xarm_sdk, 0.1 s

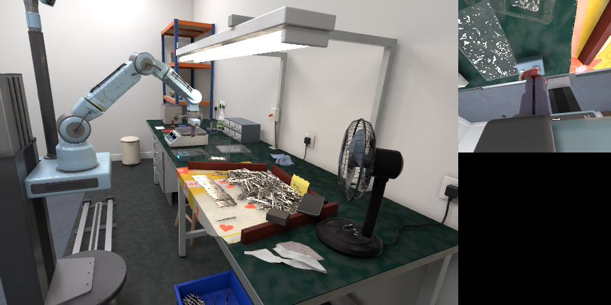R 619 171 164, 0 1 -100, 1 -100 -1, 1. Base. Camera 231 -1220 470, 39 88 -28, 92 -40 4
arm.set_servo_cartesian([619.4, 170.7, 164.4, -179.7, 0.1, 0.4])
arm.set_gripper_position(17)
base.move(0.0, 0.0, 0.0)

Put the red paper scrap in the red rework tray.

arm.set_servo_cartesian([619.2, 170.6, 164.6, -179.6, 0.1, 0.4])
arm.set_gripper_position(7)
base.move(-0.4, 64.9, 0.0)
